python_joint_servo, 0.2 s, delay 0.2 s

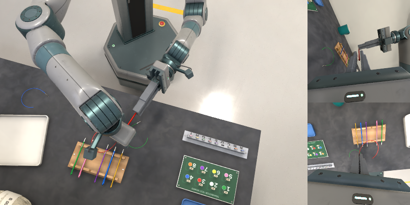R joints 99 40 -87 54 90 -101 74, 750 -443 1023, 0 0 -100, -86 -50 0, 2. L joints 41 -15 -41 81 -141 31 -115, 695 -346 1014, 50 -87 0, -12 -7 99, 13. Torso joints 653. Camera 947 -423 1775, -31 17 -94, 48 88 0
right.servo_j([1.719, 0.694, -1.512, 0.936, 1.567, -1.759, 1.289])
right.gripper.move(0.002)
left.servo_j([0.721, -0.255, -0.718, 1.410, -2.462, 0.544, -2.005])
left.gripper.move(0.013)
torso.move(0.653)

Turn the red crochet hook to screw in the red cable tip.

right.servo_j([1.720, 0.694, -1.512, 0.936, 1.567, -1.760, 1.289])
right.gripper.move(0.000)
left.servo_j([0.678, -0.309, -0.634, 1.413, -2.453, 0.603, -1.038])
